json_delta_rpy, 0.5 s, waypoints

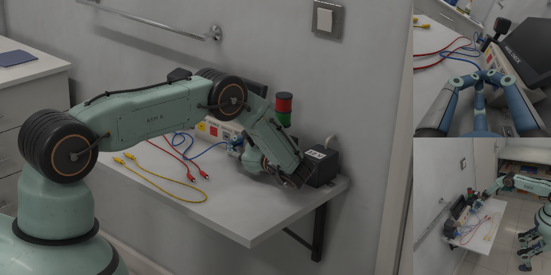R 616 -41 827, 40 91 -12, 92 -40 0, 0, tips 0 -6 147, 6 0 145, -8 -3 144. Base. Camera -916 -806 1666, 79 44 -43, 49 -87 1

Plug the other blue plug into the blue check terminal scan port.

{"arm": {"position": {"x": 6.1, "y": -1.2, "z": -0.1}, "rotation": {"roll": -0.1, "pitch": -0.2, "yaw": -0.7}, "grip": 0.29, "thumb": {"thumb_x": 0.0, "thumb_y": 32.8, "thumb_z": -24.3}, "index": {"index_x": -32.2, "index_y": -15.0, "index_z": -31.3}, "middle": {"middle_x": 33.5, "middle_y": -11.6, "middle_z": -29.3}}}
